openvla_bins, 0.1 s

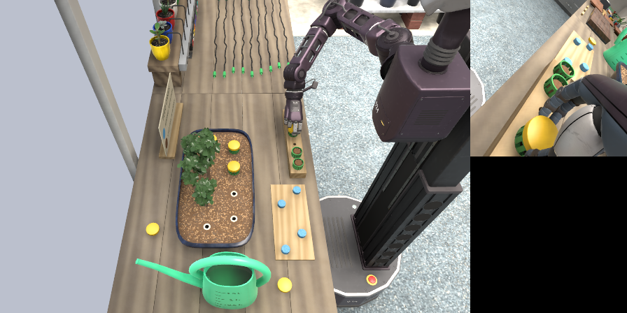R 222 -106 1311, 1 59 80, 0 80 -59, 35, tips 13 14 104, 20 61 106, 5 62 105, -8 33 49, -18 33 44. Base. Camera 1060, -1 -60 -80

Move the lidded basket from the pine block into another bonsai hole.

128 123 121 128 128 128 63 128 128 128 128 128 128 128 128 128 128 128 128 128 128 128 128 128 128
